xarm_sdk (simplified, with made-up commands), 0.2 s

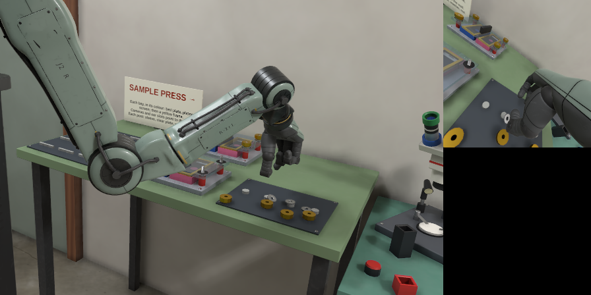R 464 -393 66, 1 0 -100, 98 -20 1, 19, tips 22 30 129, 23 83 131, 8 52 90, -13 49 79. Camera -491 -542 431, 91 27 -31, 31 -95 8
arm.set_servo_cartesian([464.1, -393.3, 65.6, 179.4, -0.3, 78.3])
arm.set_gripper_position(140)
arm.move_thumb(22.4, 29.6, 128.8)
arm.move_index(23.0, 83.1, 130.6)
arm.move_middle(8.0, 52.2, 89.7)
arm.move_ring(-13.5, 48.7, 79.2)

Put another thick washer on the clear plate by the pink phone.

arm.set_servo_cartesian([451.8, -433.1, 53.4, 179.3, -0.1, 78.3])
arm.move_thumb(22.4, 29.4, 128.8)
arm.move_index(23.0, 83.2, 130.6)
arm.move_middle(8.0, 52.2, 89.4)
arm.move_ring(-13.5, 49.0, 78.5)
